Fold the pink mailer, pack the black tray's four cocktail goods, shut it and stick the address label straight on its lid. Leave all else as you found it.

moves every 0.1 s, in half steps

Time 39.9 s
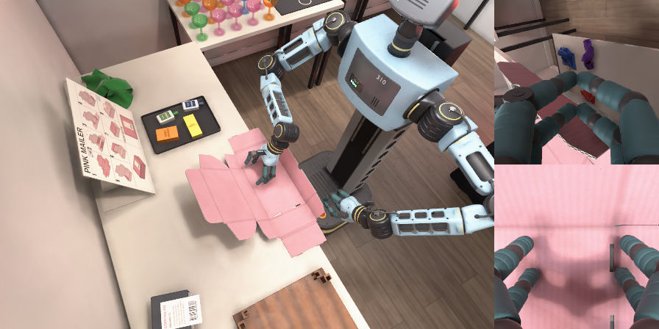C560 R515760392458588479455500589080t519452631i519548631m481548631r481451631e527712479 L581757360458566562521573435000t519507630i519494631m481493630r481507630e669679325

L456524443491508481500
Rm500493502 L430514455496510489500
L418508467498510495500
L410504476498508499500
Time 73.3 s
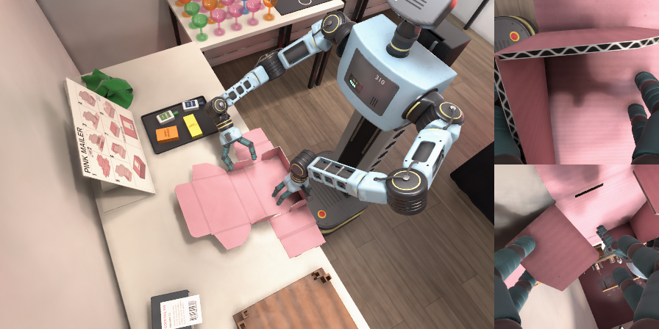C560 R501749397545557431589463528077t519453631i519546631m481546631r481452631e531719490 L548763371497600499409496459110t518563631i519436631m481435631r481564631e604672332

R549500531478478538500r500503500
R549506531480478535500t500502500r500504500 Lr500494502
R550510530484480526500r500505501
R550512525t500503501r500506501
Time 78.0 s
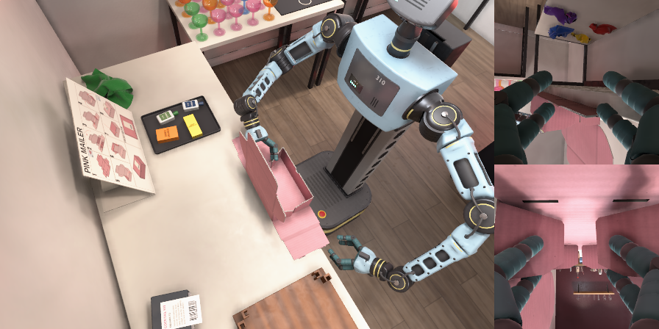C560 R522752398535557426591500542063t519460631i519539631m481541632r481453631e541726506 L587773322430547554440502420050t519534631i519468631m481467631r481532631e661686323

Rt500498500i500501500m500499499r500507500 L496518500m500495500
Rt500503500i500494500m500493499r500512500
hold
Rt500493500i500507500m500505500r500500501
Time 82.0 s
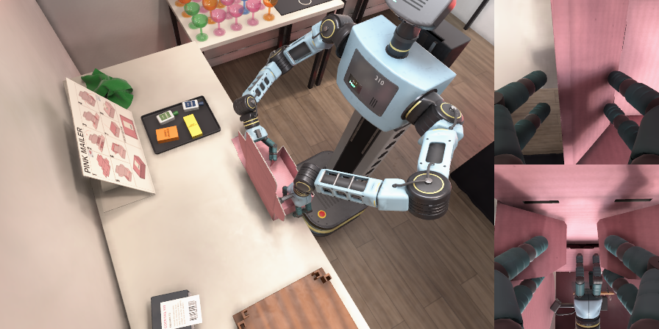C560 R522752399535558426591500542052t519466631i519534631m481536632r481458631e541727506 L548755357498600503458496591057t519537632i519464631m481464631r481537631e613667327

Rt500489500i500511500m500509500r500497500 L503500499498500499500t500499500
Lr500498500
Lt500498499
Rt500501500i500495500m500494499r500511500 Lr500497500
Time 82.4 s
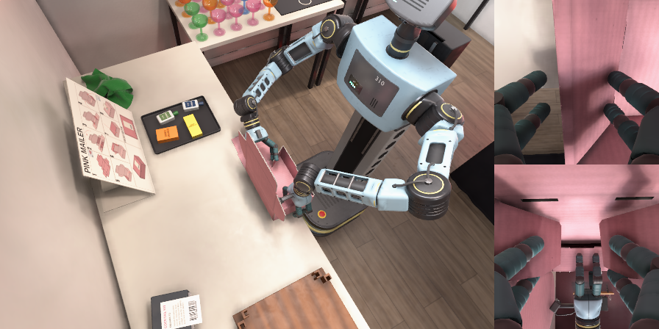C560 R522752399535557426591500543061t519462631i519539631m481541632r481453631e541727506 L549755356499600503458497591057t519537631i519464631m481464631r481537631e613667328

hold
Lt499498500
Rt500495500i500503500m500502500r500503500
Rt500489500i500511500m500510500r500497500
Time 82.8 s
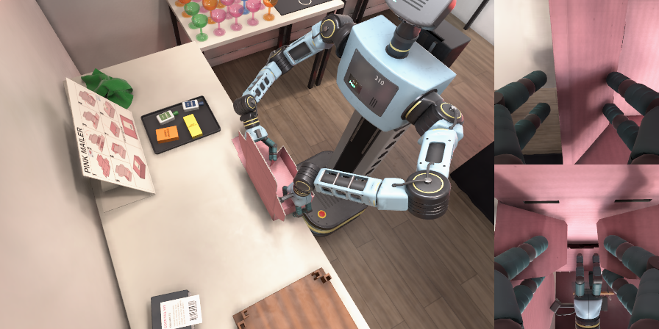C560 R522752399535558426591500542053t519465631i519534631m481536631r481458631e541727506 L549755357499600503458497590055t518536631i519464631m481464631r481536631e613667328

Lt500499500
L503502499
Rt500502500i500495500m500494500r500511500
hold
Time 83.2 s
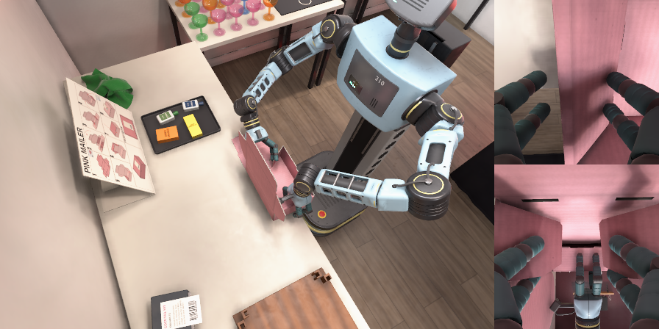C560 R522752399535558426591500542058t519463631i519537631m481539632r481455631e541727506 L549755356499600503457497590056t518536631i519464631m481464631r481536631e613667328

hold
Rt500490501i500508500m500508500r500498500 Lt501499500
Ri500511500
hold
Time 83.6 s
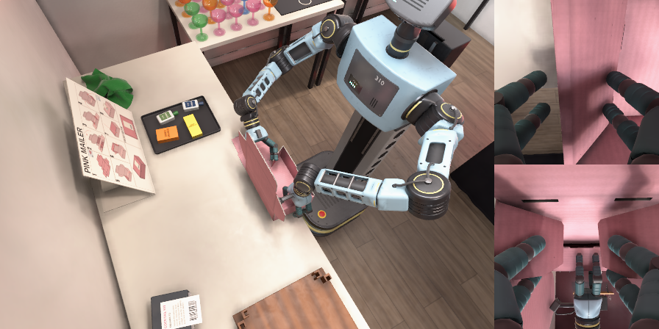C560 R522752399535557426591500543058t519463631i519537631m481539632r481455631e541727506 L549755356499600503457497590055t519536631i519464631m481464631r481536631e613667327

Rt500501500i500496500m500494500r500511500
hold
hold
Rt500494500i500502500m500502500r500503500 Lt500500501r500498501
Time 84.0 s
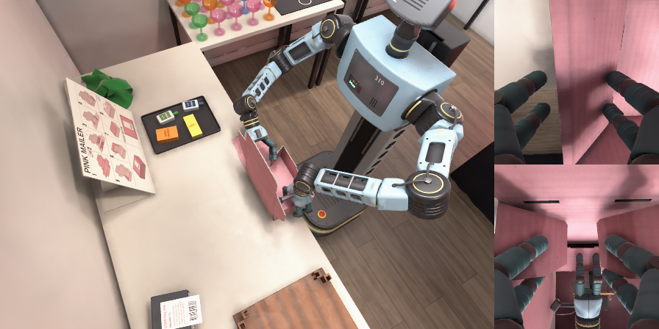C560 R522752399535557426591500542052t519466631i519534631m481535632r481459632e541727506 L549755357499600503458497590055t519536631i519464631m481464631r481536631e613667327

Rt500489500i500511500m500509499r500497499
hold
hold
Rt500501500i500495500m500494500r500511500 Lr500498500
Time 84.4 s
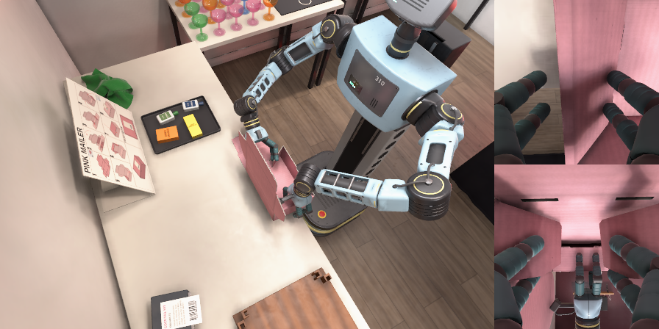C560 R522752398535558426590500543061t519462631i519539631m481541631r481453631e541727506 L549755356499600503457496590056t519536632i519464631m481464631r481536632e613667327

Lt499499499
L502500505498500499500t499500499i500505500m500505500r500500499
R499504497499500502500 L505502509495498498500
Rt499489500i500511500m500509500r500497500 L508504510493498497500t500501500i500505500m500505500
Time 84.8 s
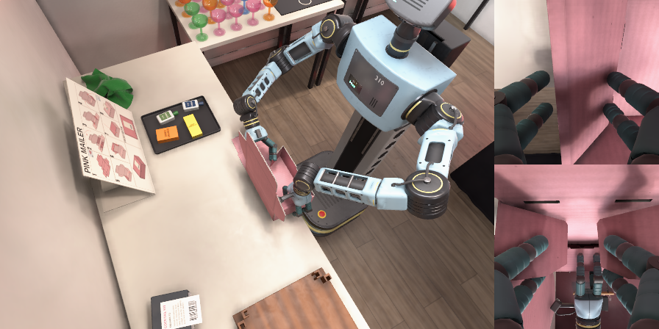C560 R522752399535558426591500542052t519466631i519534631m481535631r481459631e541727506 L549755357499600502457497590053t518536631i519467631m481467631r481536631e613667328

R500504496499500502500 L508506506i500505500m500505500
Rt499494500i500505500m500503500r500503500 L506506501i500505500m500505500
Rt500501500i500495499m500494499r500511500 L505508498i500505500m500505500
L503506497i500505500m500505500
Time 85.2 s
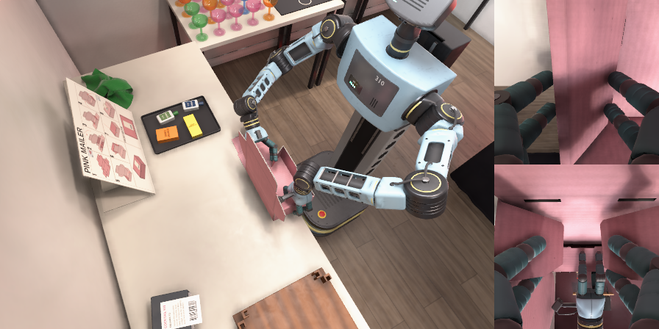C560 R522752398534558426590501543055t519465631i519536631m481538631r481457631e541727506 L550756357500600500457500590048t518537631i519473631m481473631r481537631e612666328

L504506495i500505500m500505500
L505504494i500505500m500505500
Li500505500m500505500
L505502494i500505500m500505500
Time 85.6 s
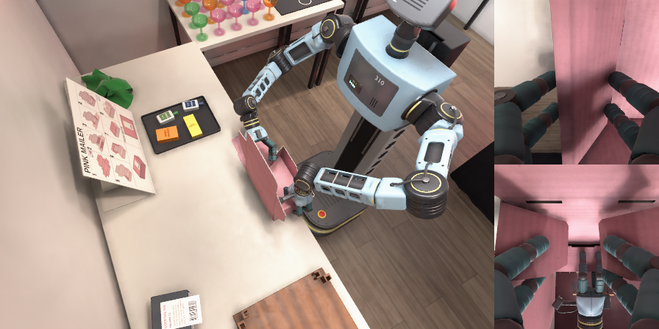C560 R522752399534558426591501542050t519467631i519533630m481534631r481460631e541727506 L550756357500600500457500590043t518537631i519478631m481478631r481537631e612667328

R501502498 L505500494i500505500m500505500
Rt500488501i500512501m500511501r500495500 L505500494i500505500m500505500
L505498494i500505500m500505500
Rt500498500i500500501m500499500r500507499 L505496494i500505500m500505500r500499500
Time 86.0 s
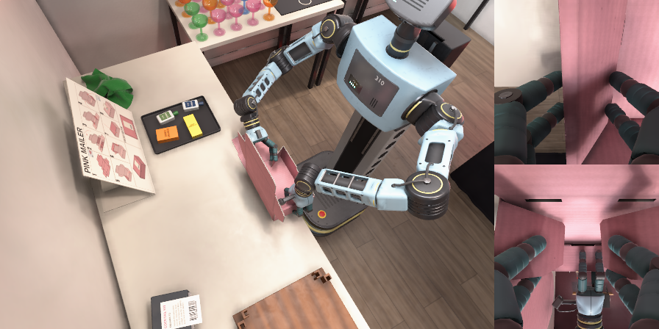C560 R522752398534558426590501543059t519463632i519538631m481540632r481453631e541727506 L551756356500600500457500590038t518538631i519484631m481484631r481538631e613667328

Rt500501500i500494500m500494500r500512500 L505494494t501500500i500505500m500505500r500499500
L502494495i500505500m500505500
L504494495i500506500m500505500r500499500
Rt499488500i500509500m500509500r500496500 L504494495t500493499i500508496m500508496r500490499
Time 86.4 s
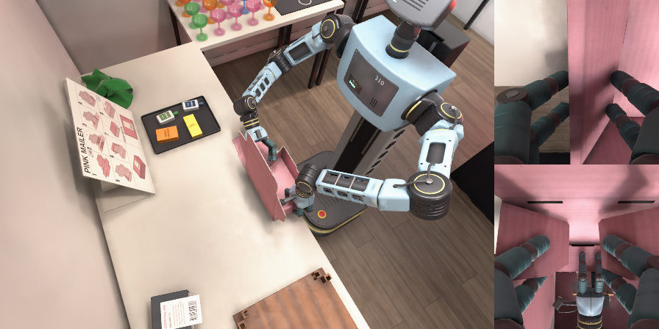C560 R522752399534558426590501543049t519467631i519532631m481534632r481460632e541727506 L551756355500600500457500590035t519539631i519488632m481488632r481539631e614667327

Ri500513500m500511500r500495500 L505492494t499482497i500522488m500522488r500473495
Rt500497500i500501500m500499499r500507499 L504492495t499472493i500532478m500533478r500458487
Rt500502500i500494500m500493499r500512500 L501490498t500475493i500531478m500530478r500461485
L500490500t500480494i500527481m500527481r500465486
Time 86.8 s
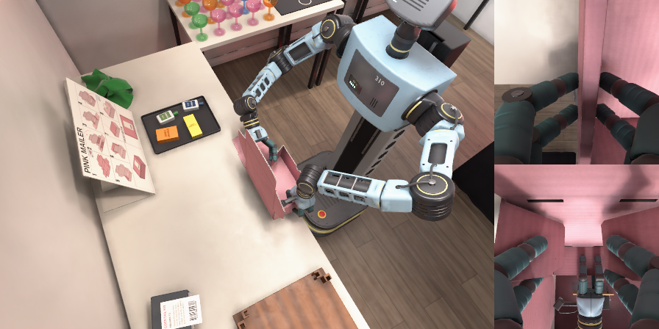C560 R522752399534558426591501542052t519466631i519534631m481536631r481459631e541727506 L552755354500600500456500590009t519524629i519498627m481498627r481523629e615666327

L499490502r500469487
L501492503t500490497i500521485m500521485r500476490
Li500520485r500476489
hold
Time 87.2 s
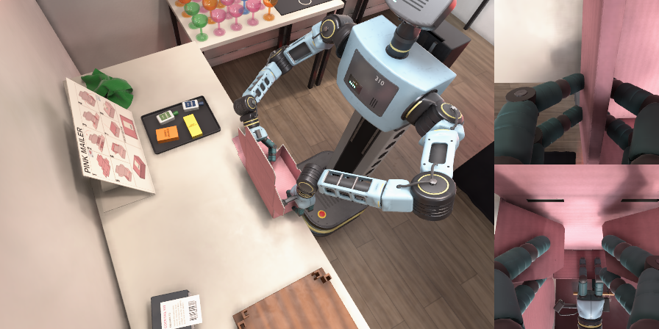C560 R521752399534558426591501542048t519468631i519531631m481532631r481461631e541727506 L552754354500600500456500590003t519521628i519501625m481501625r481520628e615666327

Lt500489496m500520485
hold
Li500520486m500520486r500475489
hold
Li500519486r500475488
Lt500491497i500516489m500516489r500478490
L499504502t500496499i500510494m500510494r500485494
L501510503t500499500i500506497m500506497r500490496
L501518503t500502501i500503499m500503499r500493498
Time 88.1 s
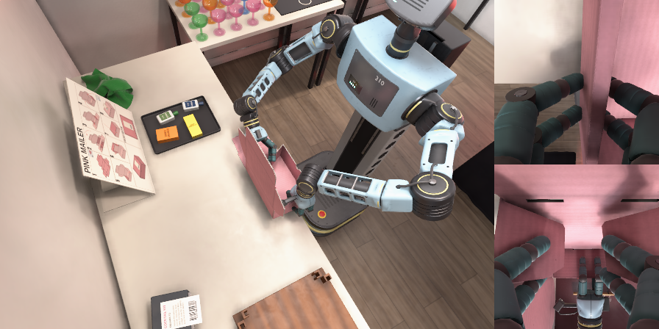C560 R522752399534558426591501542047t519468631i519531631m481532631r481461631e541727506 L552754354500600500456500590005t519522628i519500626m481500626r481521628e615666327

L501520503t500503501i500502499m500502499r500495499
L501520503t500503501i500501499m500501499r500497499
L501518503t500504501i500503498m500503498r500499500
L501512503i500503498m500503498r500500501
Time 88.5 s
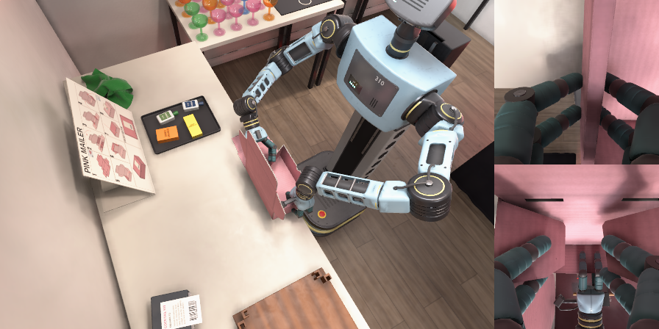C560 R522752398534558426591501542046t519468631i519531631m481532631r481462632e541727506 L552758354500600500456500590010t519526630i519499627m481499626r481521629e614667327

Lt500494499i500511497m500511497r500492498
Lt500493499i500510498m500510498r500492498
Lt500495499i500508498r500492498
hold
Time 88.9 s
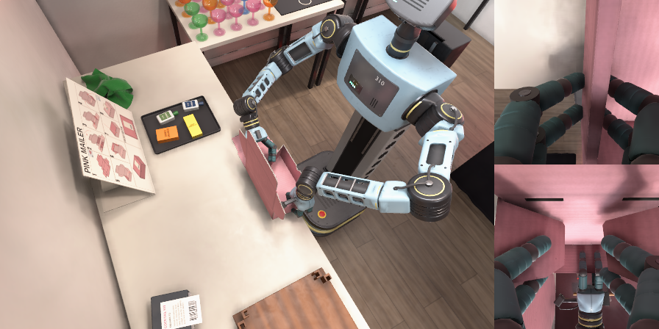C560 R522752398534558426591501542046t519468631i519531631m481532631r481461632e541727506 L552758353500600500456500590005t519523629i519501628m481501628r481522630e614668327

hold
Lt500499500i500504498m500504498r500496499
Lt500499500i500501500m500500499r500499500
Lt500502500i500498500m500498500r500502500
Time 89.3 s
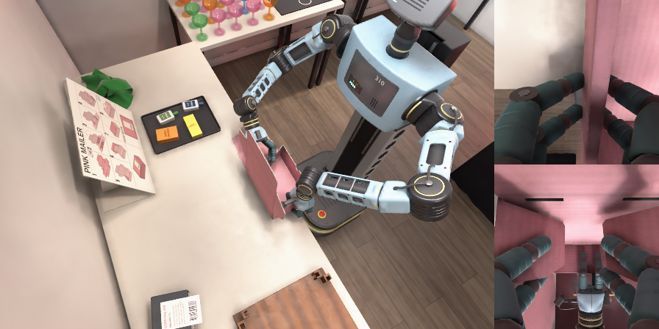C560 R522752398534558426591501542046t519469631i519531631m481532631r481461632e541727506 L552758354500600500457500590007t519523630i519500628m481500628r481523630e614668327

Lt500504500i500496500m500496500r500504500
Lt500510501i500484501m500484501r500510501
Lt500508501i500471501m500471501
L502498501t500502501i500475502m500476502r500504501
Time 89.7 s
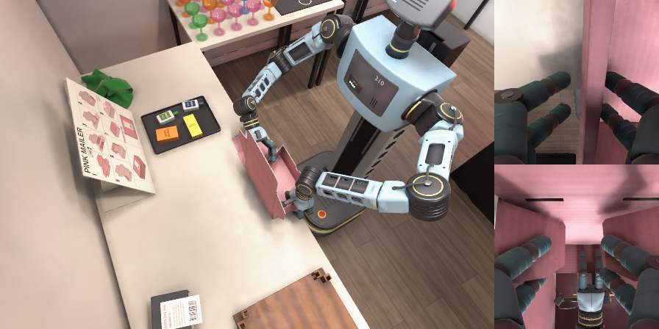C560 R521752398534558426591501542046t519469631i519531631m481532631r481462632e541727506 L551758354500600500457500590028t519531630i519487630m481486629r481530630e614668327

Lt500497500i500485501m500486501r500498500
L502496501t500496500i500495501m500495501r500497500
L502494501
L499478502
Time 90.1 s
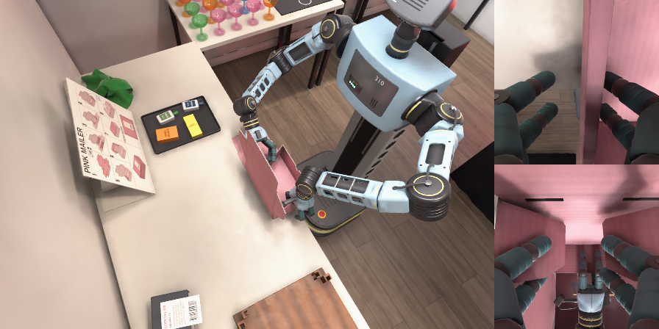C560 R521752398534558426591501542046t519469631i519531631m481532631r481462632e541727506 L551758354500600500457500590040t519528631i519472631m481472631r481529631e614668327

L498450505
L497426507
L497412507e513460500
L502420495500502500500e519464498
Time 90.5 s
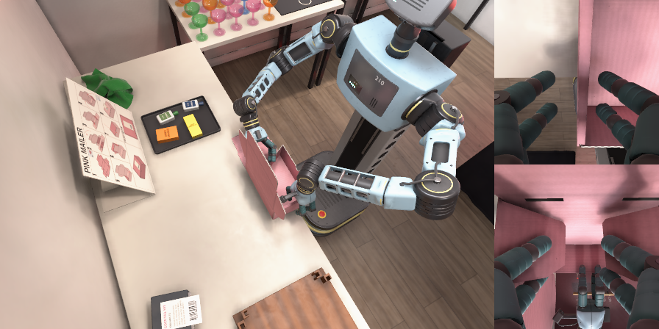C560 R521752398534558426591501542046t519469631i519531631m481532631r481462632e541727506 L551747355500600500457500590040t519528631i519472631m481472631r481528631e616664327

L512442479e527474493
L518466471
hold
L508494486
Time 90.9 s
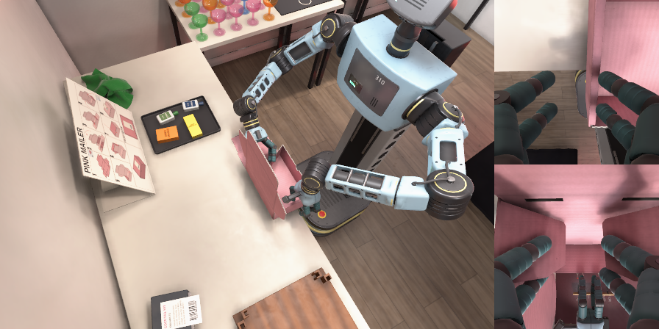C560 R522752398534558426591501542046t519469631i519531631m481532631r481462632e541726505 L553741351500600500457500590039t519528631i519472631m481472631r481528631e620660325

hold
hold
L502498501
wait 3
L502498501
hold
hold
L504506500500498500500
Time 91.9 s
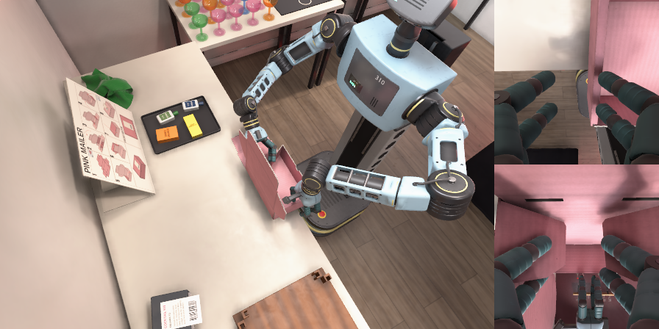C560 R522752398534558426591501543046t519469631i519531631m481532631r481462632e541726505 L553741350500600500457500590039t519528631i519472631m481472631r481528631e621660325

L506514501
L506522501
L504524500
L502522501
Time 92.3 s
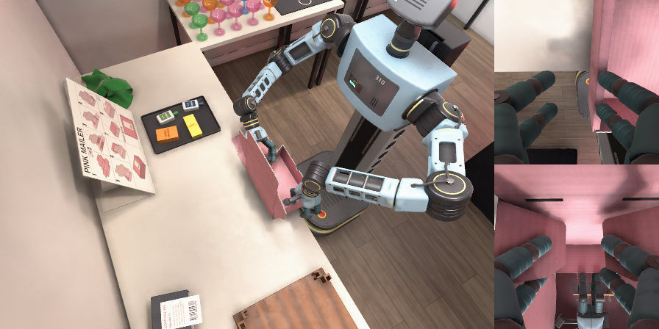C560 R522752398534558426591501543046t519469631i519531631m481532631r481462632e541726505 L553744350500600500457500590039t519528630i519472631m481472631r481528631e620662325

L502520501
L502522501t500501501r500500501
L503524499
L503524497
